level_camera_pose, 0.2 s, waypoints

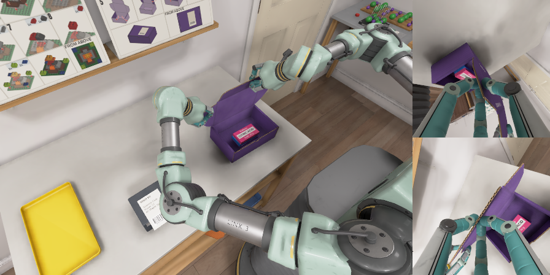R 183 553 658, -36 74 56, 41 67 -62, 1, tips 0 -13 147, 5 3 146, -6 3 145. L 12 650 579, 45 77 45, -61 -11 79, 0, tips 0 9 146, 6 -4 145, -4 -5 146. Base. Camera 1624, 2 80 59, 100 -2 0
R546638414464574556541567438001t500500500i500500500m500500500 L503663395545577545439489579000t500500500i500500500m500500500 B500500500

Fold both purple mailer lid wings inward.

R549649410448530580517595475010t500518490i481489485m519489486 L503663395545577546439489579009t500483490i481512485m518513485 B500499501
